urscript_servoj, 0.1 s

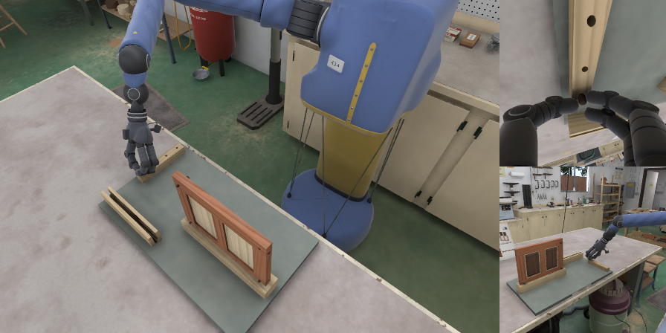R joints 115 64 -119 110 -50 -1 50, 830 -377 57, 46 26 -85, -1 96 29, 9, tips 0 -18 158, 15 14 160, -15 14 160. Torso joints 641. Base. Camera 1107 357 890, -48 -42 -77, -63 77 -3
servoj([2.0140, 1.1123, -2.0753, 1.9190, -0.8742, -0.0102, 0.8661])
rq_move(239)
set_thumb([0.000, -0.018, 0.158])
set_index([0.015, 0.014, 0.160])
set_middle([-0.015, 0.014, 0.160])
set_torso([0.641])
set_base([0.000, 0.000, 0.0000])

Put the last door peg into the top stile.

servoj([2.0123, 1.1122, -2.0755, 1.9191, -0.8717, -0.0108, 0.8663])
rq_move(252)
set_thumb([0.000, -0.014, 0.159])
set_index([0.015, 0.009, 0.160])
set_middle([-0.015, 0.009, 0.160])
set_base([0.000, 0.000, 0.0002])
